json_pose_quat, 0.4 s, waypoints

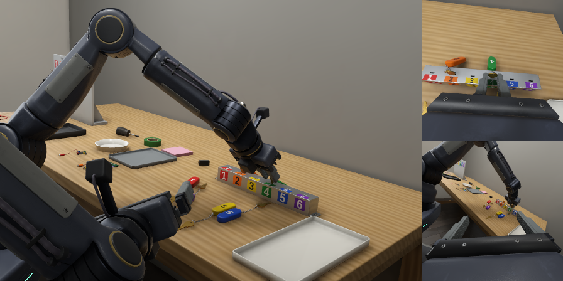R 450 -47 151, -8 99 -7, 90 10 43, 110. L 619 419 65, 43 58 -69, 81 -59 0, 20. Camera 626 -637 405, -15 96 -24, 98 17 6
{"right": {"position": [0.450, -0.047, 0.151], "rotation": [0.385, -0.365, -0.634, -0.563], "gripper": 0.110}, "left": {"position": [0.619, 0.419, 0.065], "rotation": [0.178, -0.820, -0.417, -0.350], "gripper": 0.020}}

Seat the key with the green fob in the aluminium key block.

{"left": {"position": [0.619, 0.419, 0.055], "gripper": 0.000}}
